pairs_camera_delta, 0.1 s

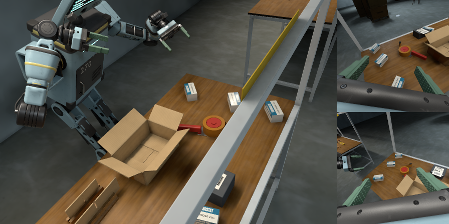R -248 -266 1061, 93 14 34, 19 60 -78, 110. L 56 -362 1412, 58 75 -32, -80 60 -4, 110. Base. Camera 967, -10 -76 -65

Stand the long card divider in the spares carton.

R: position x=-1 y=+0 z=-1 rotation rx=+0.0 ry=+0.0 rz=-0.1 | L: position x=-1 y=+0 z=-1 rotation rx=+0.0 ry=+0.0 rz=-0.1 | base forward=-7 left=-23 turn_left=+0.7
